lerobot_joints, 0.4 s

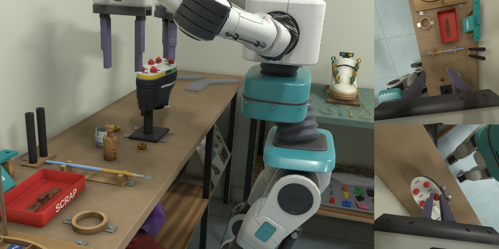R joints 114 18 -92 96 -67 93 -150, 401 -27 256, 0 0 -100, -75 66 0, 20. L joints 121 68 -93 104 108 -111 -52, 392 362 291, 0 0 -100, 100 -1 0, 70. Torso joints 344. Base. Camera -19 1282 485, 24 -91 -32, -96 -27 4
{"right_j1.pos": 113.8, "right_j2.pos": 17.7, "right_j3.pos": -91.7, "right_j4.pos": 96.1, "right_j5.pos": -66.6, "right_j6.pos": 93.4, "right_j7.pos": -149.6, "right_grip.pos": 15, "left_j1.pos": 120.5, "left_j2.pos": 68.5, "left_j3.pos": -93.2, "left_j4.pos": 104.4, "left_j5.pos": 107.9, "left_j6.pos": -111.2, "left_j7.pos": -51.7, "left_grip.pos": 55, "t1.pos": 344.3, "forward.pos": 0.0, "left.pos": 0.0, "turn_left.pos": 0.0}

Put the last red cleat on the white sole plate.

{"right_j1.pos": 112.0, "right_j2.pos": 18.0, "right_j3.pos": -92.5, "right_j4.pos": 97.7, "right_j5.pos": -68.5, "right_j6.pos": 91.7, "right_j7.pos": -149.6, "right_grip.pos": 0, "left_j1.pos": 120.5, "left_j2.pos": 68.5, "left_j3.pos": -93.2, "left_j4.pos": 104.3, "left_j5.pos": 107.9, "left_j6.pos": -111.2, "left_j7.pos": -51.7, "left_grip.pos": 55, "t1.pos": 344.4, "forward.pos": 0.0, "left.pos": 0.0, "turn_left.pos": 0.0}
